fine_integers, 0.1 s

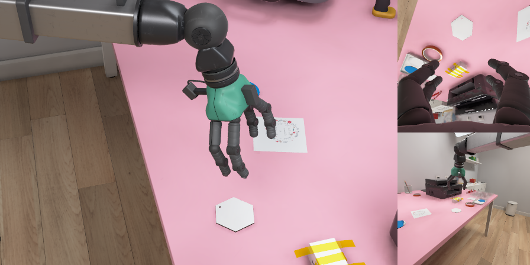R 870 283 189, 37 0 -93, -1 100 0, 92, tips 18 -54 147, 18 54 147, -18 54 147, -18 -54 147. Camera 1175 -428 976, -36 62 -70, 86 50 1
87004,28265,18887,-72,27592,44,9196,1842,-5406,14668,1842,5389,14664,-1842,5389,14664,-1842,-5392,14663

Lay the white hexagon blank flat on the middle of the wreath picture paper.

87004,28263,16680,-75,27595,42,9215,1842,-5466,14616,1842,5382,14653,-1842,5382,14653,-1842,-5385,14652
